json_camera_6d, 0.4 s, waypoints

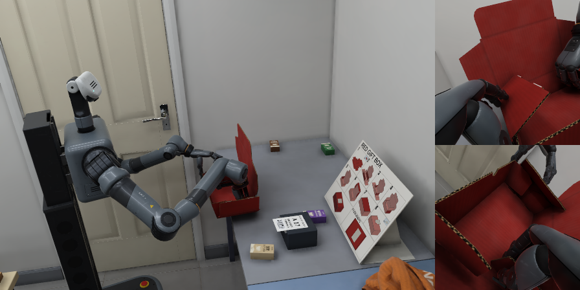R 104 253 1677, 28 92 28, -9 -27 96, 0, tips 18 37 123, 24 53 125, 6 51 123, -13 50 119. L -21 124 1863, 45 89 6, -89 44 7, 96, tips 15 12 122, 29 -105 123, 6 -104 124, -18 -103 121. Base. Camera 1770, -8 -90 -43
{"right": {"position": [0.104, 0.253, 1.677], "rotation": [-0.957, 0.292, -0.009, -0.090, -0.268, 0.959], "gripper": 0.000, "thumb": [0.018, 0.037, 0.123], "index": [0.024, 0.053, 0.125], "middle": [0.006, 0.051, 0.123], "ring": [-0.013, 0.050, 0.119]}, "left": {"position": [-0.021, 0.124, 1.863], "rotation": [-0.033, 0.087, -0.996, -0.893, 0.445, 0.068], "gripper": 0.096, "thumb": [0.015, 0.012, 0.122], "index": [0.029, -0.105, 0.123], "middle": [0.006, -0.104, 0.124], "ring": [-0.018, -0.103, 0.121]}, "base": [0.000, 0.000, 0.000]}

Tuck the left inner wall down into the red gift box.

{"right": {"position": [0.102, 0.255, 1.679], "rotation": [-0.958, 0.287, -0.016, -0.096, -0.267, 0.959], "gripper": 0.000, "thumb": [0.020, 0.053, 0.117], "index": [0.023, 0.043, 0.121], "middle": [0.006, 0.050, 0.122], "ring": [-0.013, 0.051, 0.119]}, "left": {"position": [-0.019, 0.128, 1.861], "rotation": [-0.100, 0.073, -0.992, -0.919, 0.376, 0.120], "gripper": 0.078, "thumb": [0.017, 0.004, 0.124], "index": [0.028, -0.095, 0.125], "middle": [0.006, -0.099, 0.125], "ring": [-0.017, -0.093, 0.121]}, "base": [0.000, 0.000, 0.001]}
